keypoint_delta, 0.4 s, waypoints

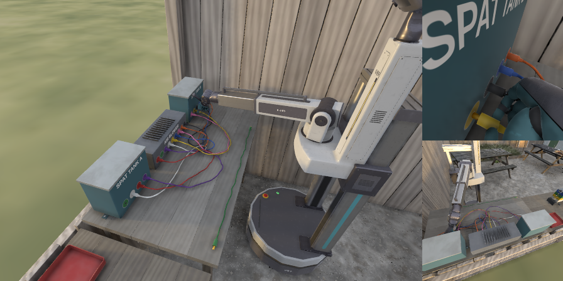R -84 864 1428, -44 90 -4, 25 16 96, 0, tips 17 36 103, 19 60 104, 7 32 69, -8 29 64, -17 31 56. Base. Camera 902, 1 62 78, 100 -2 0

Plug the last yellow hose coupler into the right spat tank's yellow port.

R495500500499499502499499501t503521485i505478482m500500500r500500498l500500501 B500500500
